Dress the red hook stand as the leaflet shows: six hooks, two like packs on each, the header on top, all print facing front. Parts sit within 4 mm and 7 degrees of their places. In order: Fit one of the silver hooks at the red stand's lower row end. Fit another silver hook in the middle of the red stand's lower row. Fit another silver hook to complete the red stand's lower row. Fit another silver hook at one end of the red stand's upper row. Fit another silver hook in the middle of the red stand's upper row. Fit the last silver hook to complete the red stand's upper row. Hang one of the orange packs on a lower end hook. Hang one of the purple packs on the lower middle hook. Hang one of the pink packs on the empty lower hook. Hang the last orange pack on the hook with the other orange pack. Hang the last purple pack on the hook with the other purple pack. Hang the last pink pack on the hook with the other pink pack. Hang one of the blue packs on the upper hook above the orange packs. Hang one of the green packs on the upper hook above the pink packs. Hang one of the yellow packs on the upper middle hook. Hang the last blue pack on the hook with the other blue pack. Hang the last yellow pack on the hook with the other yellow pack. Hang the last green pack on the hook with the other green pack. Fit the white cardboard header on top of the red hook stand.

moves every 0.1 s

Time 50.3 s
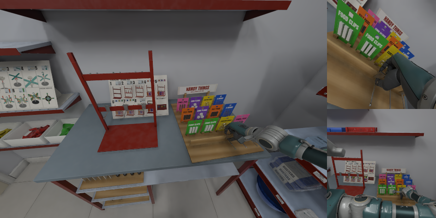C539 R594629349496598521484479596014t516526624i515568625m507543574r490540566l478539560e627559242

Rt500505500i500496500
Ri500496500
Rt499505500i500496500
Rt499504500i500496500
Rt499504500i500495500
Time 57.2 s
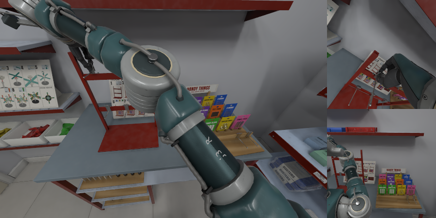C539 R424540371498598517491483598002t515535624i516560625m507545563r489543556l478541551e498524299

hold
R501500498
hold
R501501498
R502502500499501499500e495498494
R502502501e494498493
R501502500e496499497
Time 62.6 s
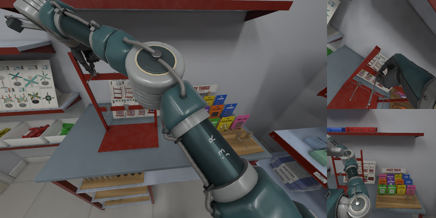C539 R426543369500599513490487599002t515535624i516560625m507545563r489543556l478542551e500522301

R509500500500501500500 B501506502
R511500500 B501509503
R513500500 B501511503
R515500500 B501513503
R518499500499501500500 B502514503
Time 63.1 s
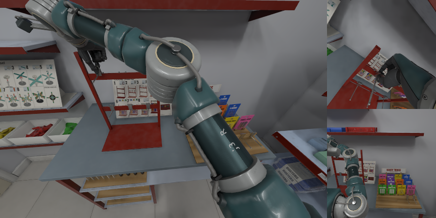C539 R432543370500599513491487599002t515535624i516560625m507545563r489543556l478542551e508521305

R520499501 B502515504
R520500501 B502516504
R520500501500501500500 B502516504
R519499500e520496505 B502516504
R518499501 B501515504
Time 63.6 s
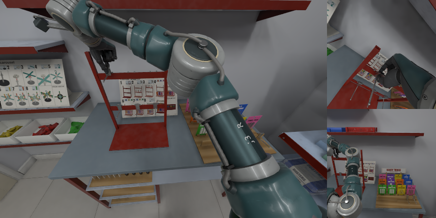C539 R442543371500599512493488599002t515535624i516560625m507545563r489543556l478542551e520520309

R518499501 B501514504
R516500500500501500500 B501512503
R513500500 B501510503
R510500500 B501508502
R507499499 B501506502
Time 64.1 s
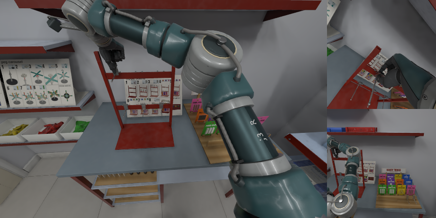C539 R450543372500599513493487599002t515535624i516560625m507545563r489543556l478542551e528519311

R504499499
hold
R501500498
hold
hold
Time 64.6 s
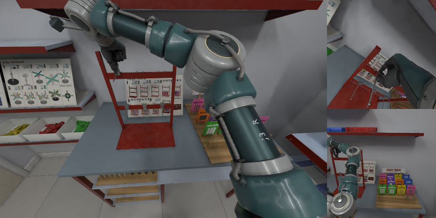C539 R451543372500599513493487599002t515535624i516560625m507545563r489543556l478542551e528519311

hold
R499499500499501500500
R499497501497501499500
R498495503494502499500
R497494505493503499500
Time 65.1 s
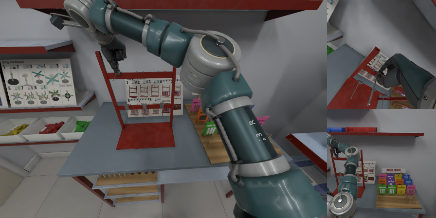C539 R450542373501600508495492600002t515535624i516560625m507545563r489543556l478542551e525519310

R497496504494503499500
R498497502496502499500
R500498500498502500500
hold
R500499499500500500500
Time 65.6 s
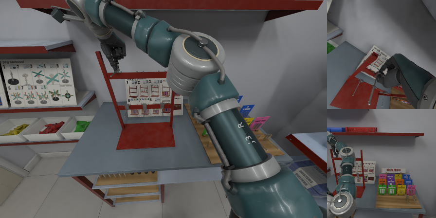C539 R450541375502600501499499600002t515535624i516560625m507545563r489543556l478542551e518520308

R500499499
hold
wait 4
R499500498
hold
hold
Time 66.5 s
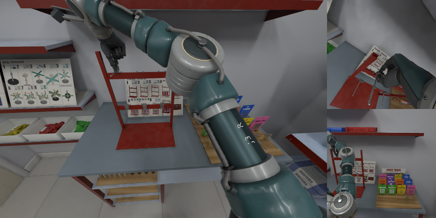C539 R450540375502600501499499600002t515535624i516560625m507545563r489543556l478542551e518520308

hold
R500500499
R500502500
R500504502
R500505502500501500500
R500504501
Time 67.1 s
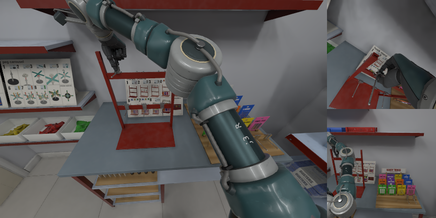C539 R450542376502600501499499600002t515535624i516560625m507545563r489543556l478542551e517521308

R500504500
R500504500
R500504500
R500505499
R500506498
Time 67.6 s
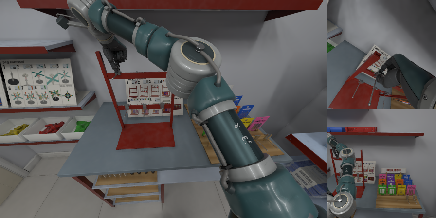C539 R450545376502600501499499600002t515535624i516560625m507545563r489543556l478542551e518522309

R500506498
R500504498
R500504498
R500505498
R500506498
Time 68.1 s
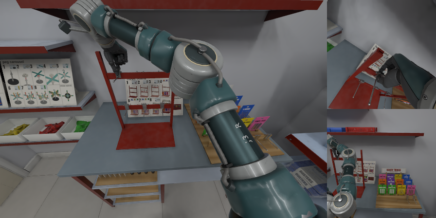C539 R450547376502600501500499600002t515535624i516560625m507545563r489543556l478542551e520523311

R500506498
R500505498
hold
hold
R499501499
hold
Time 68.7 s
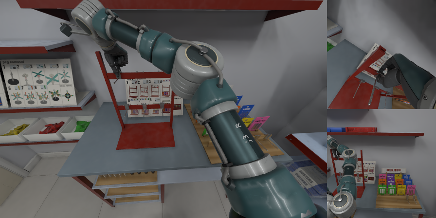C539 R450549376502600501499499600002t515535624i516560625m507545563r489543556l478542551e520524311

hold
Rt502509498i501492498
Rt500503499i500497499
Rt500499500i500501500
Rt500499500i500501500
Rt500498500i500502500
Rt500498500i500502500
R500500498t500493500i500505500m500500502r500499501l500499501
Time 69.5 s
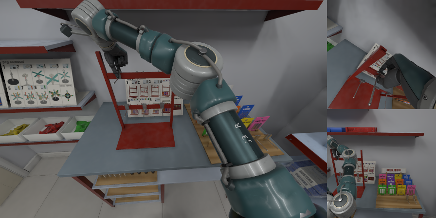C539 R450549376502600501499499600006t515532624i516562625m507545563r489543556l478542551e520524311

Rt500494500r501497503l500500503
Rm500499507r500498506l501499504
Ri499502500m499498508r500499504l501498506
R500498498m499499507r500500503
R500492498m499500505r500500502l500500502
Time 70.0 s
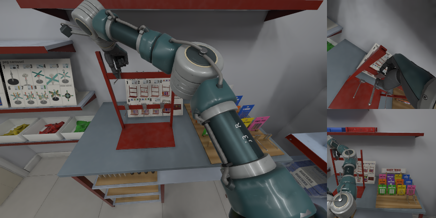C539 R450549376502600501499499600013t515526624i515567625m506543571r490540561l478539557e520524311

R500485497m500500502r500500502l501500502
R500481488m500501502r500500502
R503483478r500500502
R517489470r500500502e532487502
R534498468r500500502e551490506
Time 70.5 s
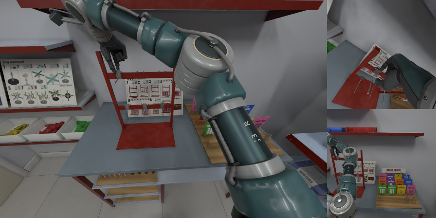C539 R453542369502600501499499600016t515526624i515571626m506544574r490540565l479539559e526519310

R548508473e561499508
R554514482e562507507
R554519489499499500500e560511504
R553520492
R553520493500499500500
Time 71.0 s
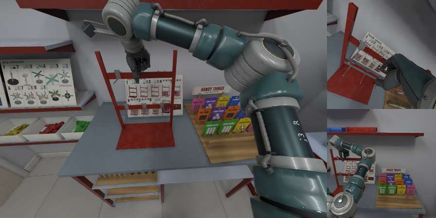C539 R479549360501600502499499600014t515526624i515568625m506544574r490540566l479539559e557521312

R553520493501499500500
R553520494502499500500e554517489
R553520494502499499500e553517484
R553519494502499499500e552520480
R553520494502498500500e550523477
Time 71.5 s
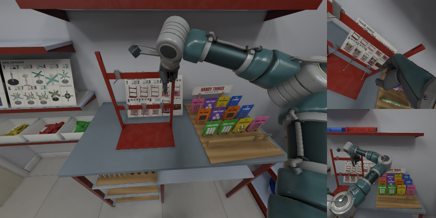C539 R507559358501600505497495600014t515526624i515568625m506544574r490540566l479539559e586531305

R552520494502498500500
R553520493502499500500
R552521493503499500500
R552521493503498500500
R552521494503498500500
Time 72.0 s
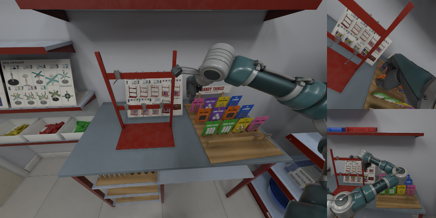C539 R535570355500600510494490599014t515526624i515568625m506544574r490540566l479539559e609544288

R553521494503498501500
R553521494503498501500
R553521495503498500500
R552521495503499500500
R552521494503499500500
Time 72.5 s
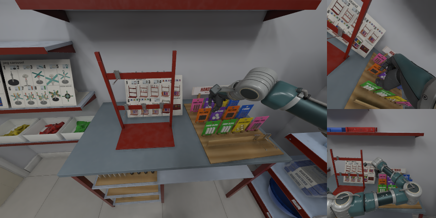C539 R563582354498599515490485598014t515526624i515568625m506544574r490540566l479539559e623556264

R553520494503499500500
R553520494502499500500
R553521494502499500500
R553521494502499500500
R553521495502499500500
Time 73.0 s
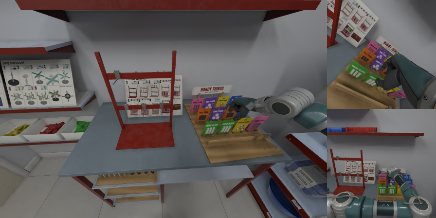C539 R591593351498598519488481597014t515526624i515568625m506544574r490540566l479539559e627561242

R553521495502499500500
R552521495
R552522495501500500500
R551523496
R550525496
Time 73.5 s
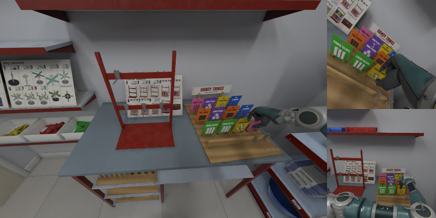C539 R619605350497598520487479597014t515526624i515568625m506544574r490540566l479539559e627561234

R544528496
R536530496
R521526498
R507520499
R499511499
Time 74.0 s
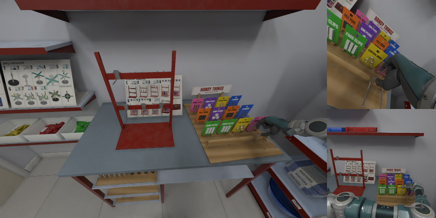C539 R634619349496598521487479597014t515526624i515568625m506544574r490540566l479539559e627562235

hold
hold
hold
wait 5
R498497500
hold
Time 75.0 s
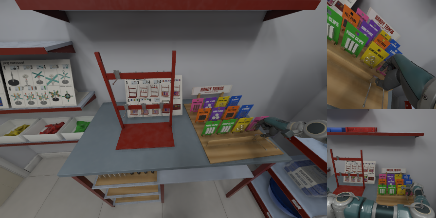C539 R634620349497598521487479597014t515526624i515568625m506544574r490540566l479539559e627562235

hold
hold
R499505499501500500500
R499511499
R499515500
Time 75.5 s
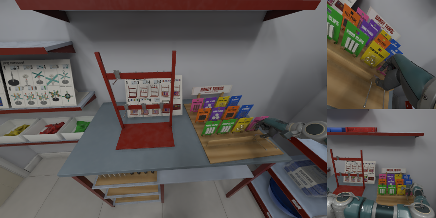C539 R634622349497598521487478597014t515526624i515568625m506544574r490540566l479539559e627562236

R499517500501500500500
R499516499
R499512499
R498506499
hold
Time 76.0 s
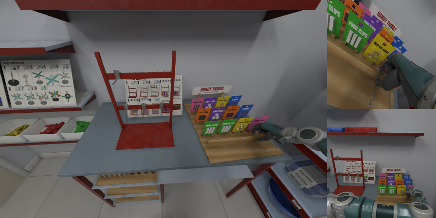C539 R634629349496597522487478597014t515526624i515568625m506544574r490540566l479539559e627562238

hold
hold
Rt500503500i500498500
Rt500505500i500495500
hold
Rt500504500i500495500
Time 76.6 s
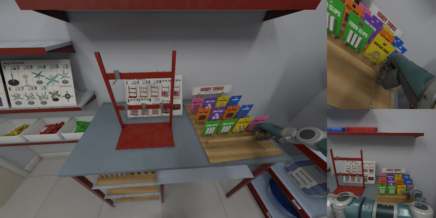C539 R634629349496597522487478597008t515531624i515564625m506544574r490540566l479539559e627562238

Rt500504500i500495500
Rt500504500i500495500
Rt500505500i501495500
Rt500502499i500498499
Rt501506498i501494498m500500499r500500499
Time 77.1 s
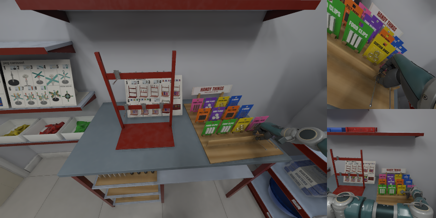C539 R634629349496597522487478597004t515533625i516560626m506544574r490540566l479539559e627562238

R499499499t501510496i502490496m500500497r500500497l500500497
R499498499t501512496i502489496
R498493499m500500497r500500497
R498487499m500500497r500500497l501501498
R498482499m500500497l501501498
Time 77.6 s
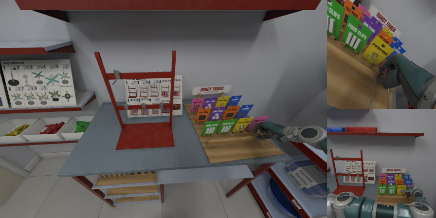C539 R634626349497597522487478597003t515534624i516559625m506544570r490540561l479540556e627562237

R498480499m500500497r500500497l501501498
R498480499m500500497r500501497l500500498
R498483499
R499490499i501490497m500500497r500501498l500500498
hold
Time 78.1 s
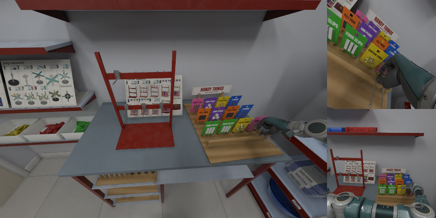C539 R634619349497597522487478597003t515534624i516559625m506544566r490541558l479541553e627561235

Rm500500497r500501498l500501498
hold
hold
Rm500501499r499501499
R498499499
hold
hold
R498499499
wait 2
R491495499
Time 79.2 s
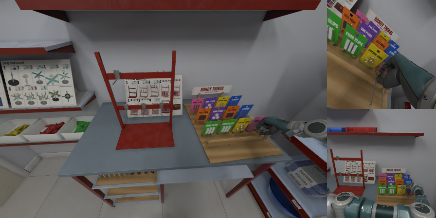C539 R634619349497597522487478597003t515534624i516559625m506545563r490542556l478542551e627561235

R482490499
R469482499
R458477500e500497496
R451474501e500499499
R450474502e500500503
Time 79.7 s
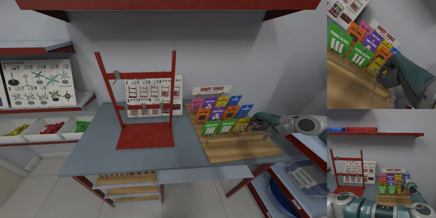C539 R618610349497597522487478597003t515534624i516559625m506545563r490542556l478541551e627560233

R450474503e500500508
R449474504499501500500
R448474505
R448475505
R449475504
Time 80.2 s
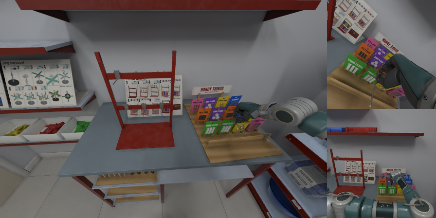C539 R592597352498598522488478597003t515534624i516559625m506545563r490542556l478542551e627559240

R450475504499501500500
R450474504
R449474505499501500500
R449475505499501500500
R449475505499501500500
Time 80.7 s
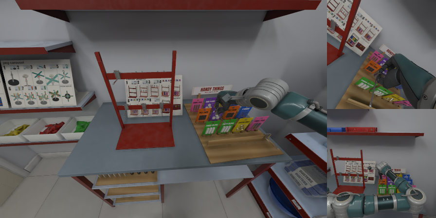C539 R566584355498598520490480597003t515534624i516559625m506545563r490542556l478542551e625558260

R449475505499501500500e483490546
R449475505499502500500t502511497r500501500e479486547
R449475505
R449475505499501499500
R450474505499501499500
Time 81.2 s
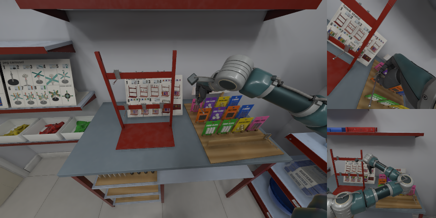C539 R540571358499598519493481598003t515534624i516559625m506545563r490543556l478542551e613551285

R450474505
R450474504500501500500
R450474504e460476532
R449474504500501500500
R450474504500501500500
